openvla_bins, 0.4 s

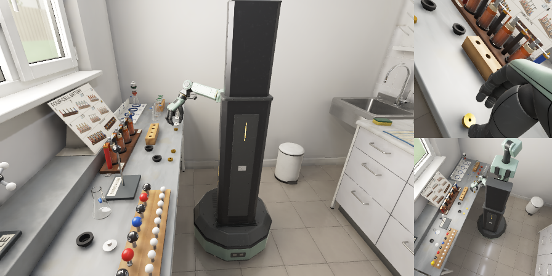R -216 -112 1516, -1 90 43, -83 24 -50, 42, tips 19 26 149, 31 86 150, 8 87 150, -13 48 80. Base. Camera 627, 1 -90 -44

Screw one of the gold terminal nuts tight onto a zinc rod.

128 131 130 128 128 128 91 128 128 128 128 128 128 128 128 128 128 128 128 128 128 128
